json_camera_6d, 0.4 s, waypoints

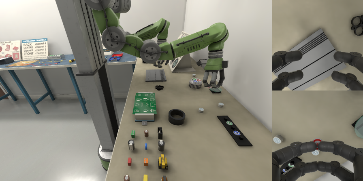R 392 -14 625, 12 95 28, 82 -25 51, 1, tips 18 -8 131, 18 8 131, -18 6 130, -18 -6 130. L 179 -173 873, 8 86 51, -67 43 -61, 47, tips 18 32 131, 18 -31 131, -18 -31 131, -18 32 131. Base. Camera 413, -8 -86 -51
{"right": {"position": [0.392, -0.014, 0.625], "rotation": [-0.561, -0.173, 0.810, 0.820, -0.253, 0.514], "gripper": 0.001, "thumb": [0.018, -0.008, 0.131], "index": [0.018, 0.008, 0.131], "middle": [-0.018, 0.006, 0.130], "ring": [-0.018, -0.006, 0.130]}, "left": {"position": [0.179, -0.173, 0.873], "rotation": [0.739, 0.291, -0.607, -0.668, 0.429, -0.608], "gripper": 0.047, "thumb": [0.018, 0.032, 0.131], "index": [0.018, -0.031, 0.131], "middle": [-0.018, -0.031, 0.131], "ring": [-0.018, 0.032, 0.131]}, "base": [0.000, 0.000, 0.000]}

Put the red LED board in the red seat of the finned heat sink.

{"right": {"position": [0.401, -0.111, 0.735], "rotation": [-0.810, -0.238, 0.536, 0.581, -0.452, 0.677], "gripper": 0.000, "thumb": [0.018, -0.005, 0.129], "index": [0.018, 0.002, 0.127], "middle": [-0.018, 0.001, 0.127], "ring": [-0.018, -0.002, 0.127]}, "left": {"position": [0.179, -0.173, 0.873], "rotation": [0.739, 0.291, -0.607, -0.668, 0.429, -0.608], "gripper": 0.048, "thumb": [0.018, 0.032, 0.131], "index": [0.018, -0.032, 0.130], "middle": [-0.018, -0.032, 0.130], "ring": [-0.018, 0.032, 0.130]}, "base": [0.000, 0.000, 0.000]}
